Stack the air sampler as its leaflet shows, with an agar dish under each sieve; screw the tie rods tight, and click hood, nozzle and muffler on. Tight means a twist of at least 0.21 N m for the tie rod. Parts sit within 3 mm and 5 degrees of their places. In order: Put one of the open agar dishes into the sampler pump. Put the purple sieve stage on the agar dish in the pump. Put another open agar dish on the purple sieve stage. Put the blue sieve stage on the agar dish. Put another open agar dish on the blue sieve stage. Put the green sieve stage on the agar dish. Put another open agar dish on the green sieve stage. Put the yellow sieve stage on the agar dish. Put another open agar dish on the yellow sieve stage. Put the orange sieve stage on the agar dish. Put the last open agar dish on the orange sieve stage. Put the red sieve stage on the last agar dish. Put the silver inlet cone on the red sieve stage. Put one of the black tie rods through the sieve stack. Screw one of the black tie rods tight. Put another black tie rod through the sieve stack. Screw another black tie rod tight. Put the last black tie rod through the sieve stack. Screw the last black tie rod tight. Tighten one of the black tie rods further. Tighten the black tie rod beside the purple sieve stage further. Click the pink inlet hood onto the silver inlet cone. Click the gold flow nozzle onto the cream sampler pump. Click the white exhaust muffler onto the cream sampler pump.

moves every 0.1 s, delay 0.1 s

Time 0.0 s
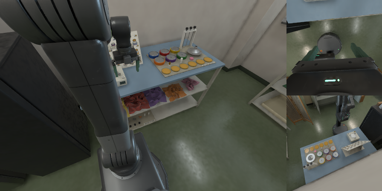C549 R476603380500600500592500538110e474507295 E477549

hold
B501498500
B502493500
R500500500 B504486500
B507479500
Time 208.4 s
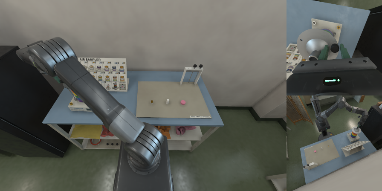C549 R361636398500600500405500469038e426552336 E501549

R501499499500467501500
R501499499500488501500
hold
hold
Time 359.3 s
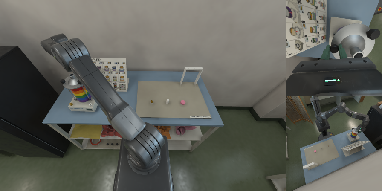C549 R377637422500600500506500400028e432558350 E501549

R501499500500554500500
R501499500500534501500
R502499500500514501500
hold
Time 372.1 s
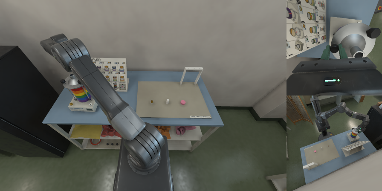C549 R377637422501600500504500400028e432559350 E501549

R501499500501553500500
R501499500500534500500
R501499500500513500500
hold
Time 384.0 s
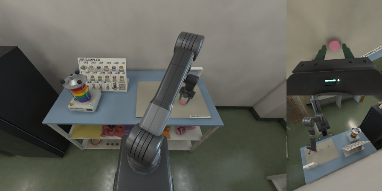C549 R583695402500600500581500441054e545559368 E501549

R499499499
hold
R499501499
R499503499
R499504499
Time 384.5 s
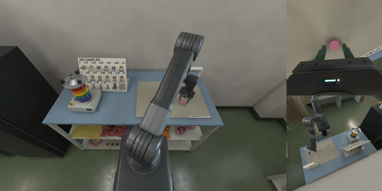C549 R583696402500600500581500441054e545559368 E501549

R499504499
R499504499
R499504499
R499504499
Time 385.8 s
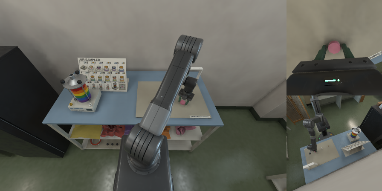C549 R583701401499600500581500441054e546563370 E501549

hold
hold
hold
hold
hold
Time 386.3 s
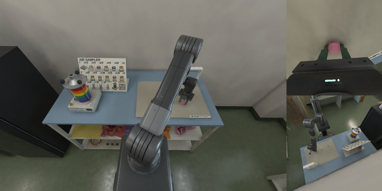C549 R583701401499600500581500441040e546563370 E501549

R497495500
R493487500
R484479499
R470476499
R458476500
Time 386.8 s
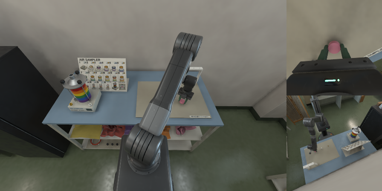C549 R580696401499600500581500441040e543558369 E501549

R451478501
R449479500500500500500
R449480500
R449480500
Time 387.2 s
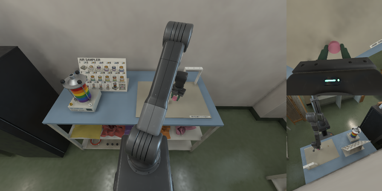C549 R560687402500600500581500441040e529548367 E501549

R449480500
R449479500
R449479500
R449480500
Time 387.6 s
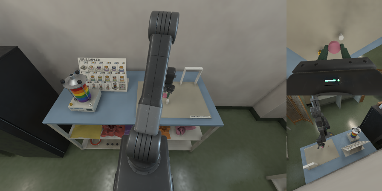C549 R539678402500600500581500441040e514539363 E501549

R449480500
R449480500
R450479500
R450480500
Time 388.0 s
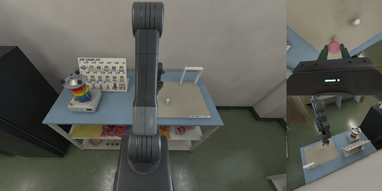C549 R517670403500600500581500441040e500532357 E501549

R450480500
R450480500
R450479501
R449480500
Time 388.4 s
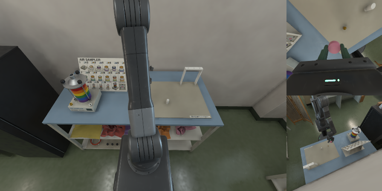C549 R495661403500600500581500441040e488527350 E501549

R450480500
R450480500
R450480500
R450479500
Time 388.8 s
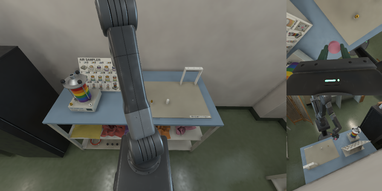C549 R474653404500600500581500441040e479524343 E501549

R450480500
R451480500
R451480500
R450480500
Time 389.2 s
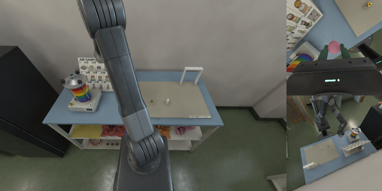C549 R452644404500600500581500441040e471523338 E501549

R450480500
R451480500
R451479500
R451479500
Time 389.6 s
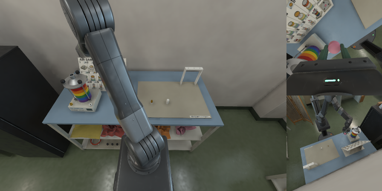C549 R430636404500600500581500441040e463525335 E501549

R451480500
R451480500
R451480500
R451479500
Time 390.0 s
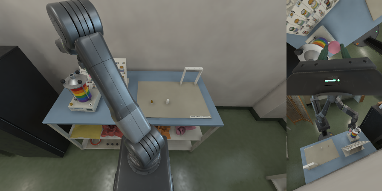C549 R409627405500600500581500441040e454528335 E501549

R450480500
R451483500
R453490500
R461499500
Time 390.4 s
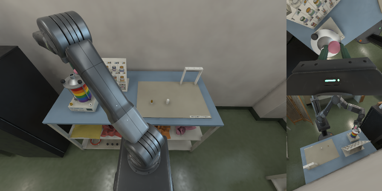C549 R387619405500600500581500441040e444536336 E501549

R477509500
R491512499
R499506499
hold
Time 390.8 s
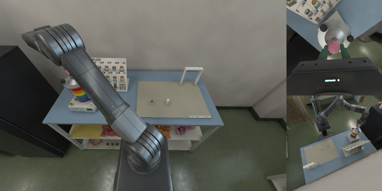C549 R375622405500600500581500441040e436543338 E501549

hold
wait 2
R503500499
hold
R503499499
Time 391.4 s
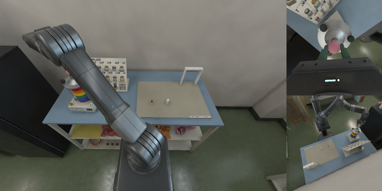C549 R376622405500600500581500441040e436543338 E501549

hold
hold
hold
R501500498
R501503498
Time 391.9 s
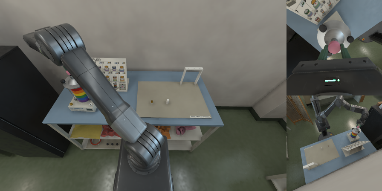C549 R376622405500600500581500441040e436543338 E501549

R501504498
R501504499
R501504499
R501505499
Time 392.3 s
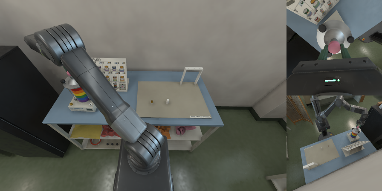C549 R376624405500600500581500441040e436543338 E501549

R501504499
R501504499
R501504499
R501505498
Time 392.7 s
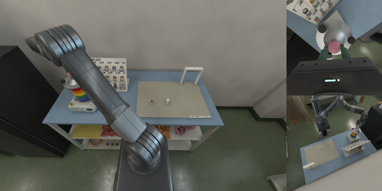C549 R376626405500600500581500441040e436544338 E501549

R501505498
R501504499
R501503499
R501503499
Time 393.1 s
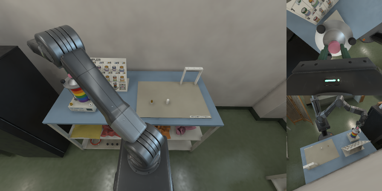C549 R376629405500600500581500441040e435544338 E501549

hold
hold
R501500499
R501498499
hold
R501497499
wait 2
R501499499
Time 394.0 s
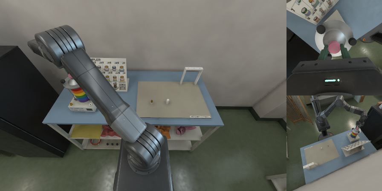C549 R376629405500600500581500441040e435544338 E501549

hold
hold
hold
R501499499500500500514
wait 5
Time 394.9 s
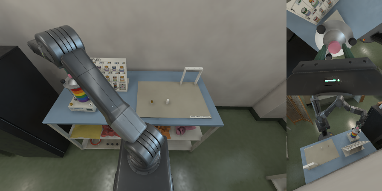C549 R376629405500600500581500441054e435544339 E501549

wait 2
R501487499
R504476499
R516471498501502499500
R530476498502505498500
R541490499503506498500
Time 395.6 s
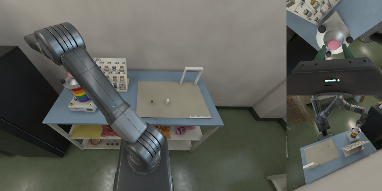C549 R379622405500600500580500440054e438541337 E501549

R548507499503507498500
R549519498502507498500
R549522498502507497500
R548523498503506497500
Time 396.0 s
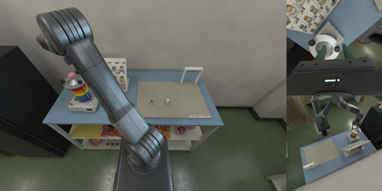C549 R397623405503600504574500433054e448531334 E501549

R548523498503506498500
R549523498502507497500
R548523498502507497500
R548524498502507497500
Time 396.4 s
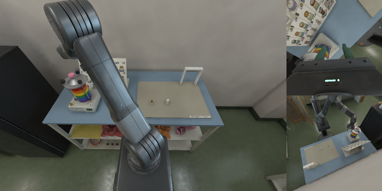C549 R418633405508599507567500426054e456527334 E501549

R548523498502507497500
R548523498502506497500
R548523498503506497500
R549523498503507497500
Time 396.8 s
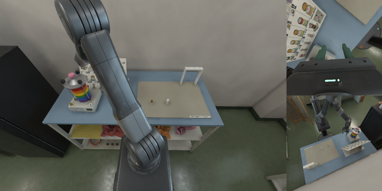C549 R438644404512599509559500419054e461526336 E501549

R549523498502507497500
R548523498502506497500
R548523498502507497500
R548523497502507497500
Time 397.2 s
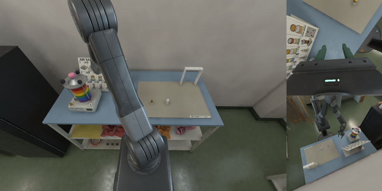C549 R458655404517598510551500414054e466527341 E501549

R548524497502506497500
R548523498501506497500
R548523498501507497500
R548523498502507496500
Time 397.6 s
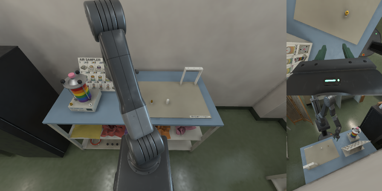C549 R479665403523597510542500409054e471530349 E501549

R548523497502507496500
R548523497502506497500
R547524497501506497500
R544524498501506497500
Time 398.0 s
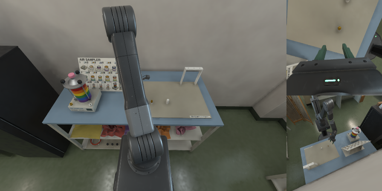C549 R499675403528595510533500406054e480536359 E501549

R539524498501506497500
R528520498501504498500
R516516498501502499500
R506509499
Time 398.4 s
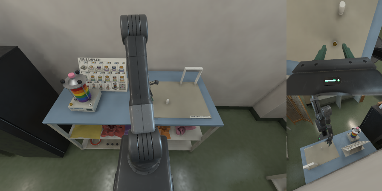C549 R515686402532594508525499403054e490544369 E501549

hold
hold
hold
hold
hold
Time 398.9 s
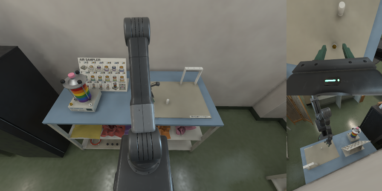C549 R517688402533594508524500403054e492546371 E501549

hold
R499499499
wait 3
R500509499500500500478
R500518499
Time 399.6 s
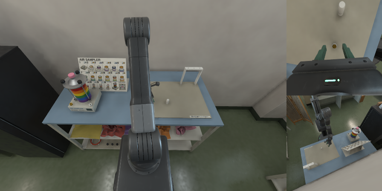C549 R517688402533594508524500403054e492546371 E501549

R500520500
R499516500
R499509499
hold
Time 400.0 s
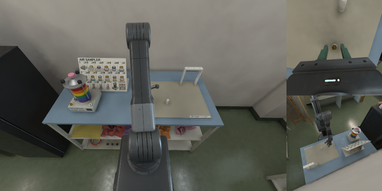C549 R516696402533594508524500403032e493552376 E501549

R500500499
hold
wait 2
R500499499500500500477
hold
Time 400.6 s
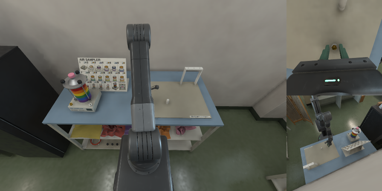C549 R516697402533594508524500403032e493553377 E501549

hold
hold
hold
hold
R499494499
